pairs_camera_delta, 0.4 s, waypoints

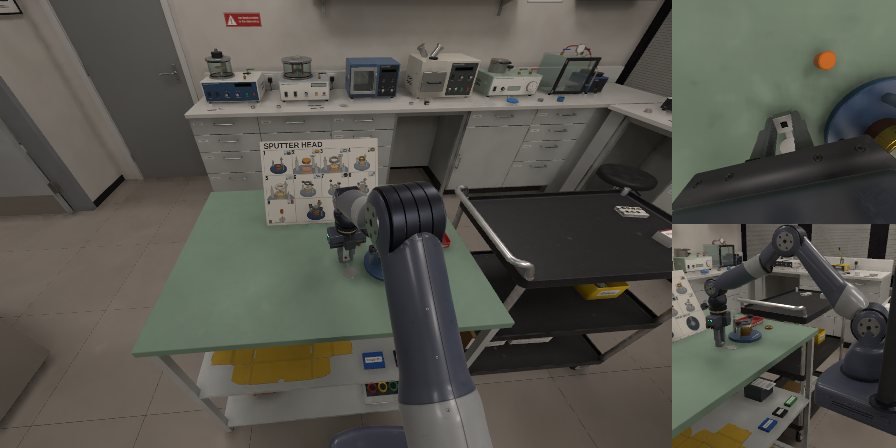R 32 107 852, 0 77 64, 97 -16 19, 23. Base. Head 3 40. Camera 649, 0 -76 -65

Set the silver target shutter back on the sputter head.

position x=+10 y=-87 z=-70 rotation rx=+0.1 ry=+0.0 rz=+0.0 grip=-8 | base forward=+0 left=+0 turn_left=+0.0
